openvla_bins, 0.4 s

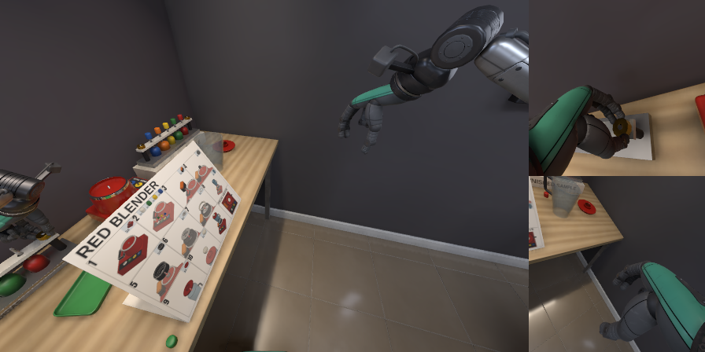R 218 -88 426, -1 78 62, -26 -60 76, 63, tips 15 7 125, 24 85 125, 6 85 125, -10 40 66, -22 39 59. L -654 167 517, 0 77 64, 99 -7 8, 23, tips 16 -27 124, 24 -65 125, 6 -64 125, -10 -41 58, -21 -41 53. Base. Head 0 36. Camera 568, 0 -78 -63

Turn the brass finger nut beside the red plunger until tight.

128 128 128 128 128 128 167 128 128 128 128 128 128 128 128 128 128 128 128 128 128 128 129 128 128 127 171 164 21 128 128 128 128 128 128 128 128 128 127 127 128 128 127 127 128 128 128 128 128
